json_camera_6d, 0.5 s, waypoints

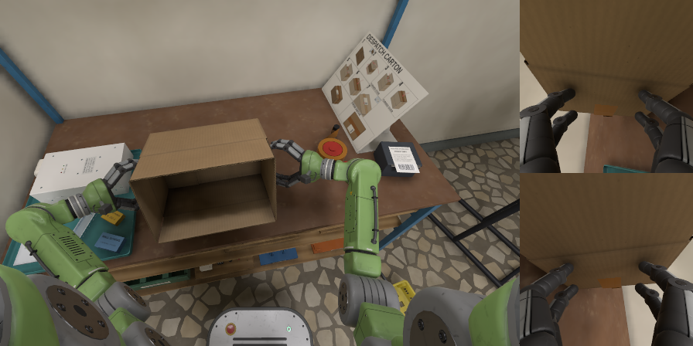R 43 -34 741, -90 -14 41, -7 -89 -46, 93, tips 19 -55 146, 18 54 146, -18 52 147, -18 -53 147. L -336 22 700, 72 -37 59, 8 89 46, 90, tips 19 54 146, 18 -53 147, -18 -53 146, -18 53 147. Base. Head 0 55. Camera 741, 0 -57 -82
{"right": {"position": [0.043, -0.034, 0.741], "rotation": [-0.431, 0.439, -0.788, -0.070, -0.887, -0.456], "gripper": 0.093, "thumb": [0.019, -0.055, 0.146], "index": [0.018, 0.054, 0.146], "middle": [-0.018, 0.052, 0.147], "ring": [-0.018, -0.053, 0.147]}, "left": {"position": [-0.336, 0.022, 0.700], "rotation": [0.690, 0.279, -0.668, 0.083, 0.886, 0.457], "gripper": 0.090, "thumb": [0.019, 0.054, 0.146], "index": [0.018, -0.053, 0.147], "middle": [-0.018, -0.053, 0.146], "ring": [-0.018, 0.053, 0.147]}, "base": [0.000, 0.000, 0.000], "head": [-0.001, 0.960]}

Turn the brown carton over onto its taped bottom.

{"right": {"position": [0.030, -0.039, 0.736], "rotation": [-0.475, 0.101, -0.874, -0.155, -0.987, -0.030], "gripper": 0.078, "thumb": [0.020, -0.050, 0.147], "index": [0.018, 0.044, 0.148], "middle": [-0.018, 0.053, 0.147], "ring": [-0.018, -0.053, 0.147]}, "left": {"position": [-0.332, 0.014, 0.696], "rotation": [0.653, -0.071, -0.754, 0.141, 0.990, 0.029], "gripper": 0.089, "thumb": [0.020, 0.051, 0.147], "index": [0.018, -0.054, 0.148], "middle": [-0.018, -0.053, 0.146], "ring": [-0.018, 0.053, 0.146]}, "base": [0.000, 0.000, 0.000], "head": [0.000, 0.960]}
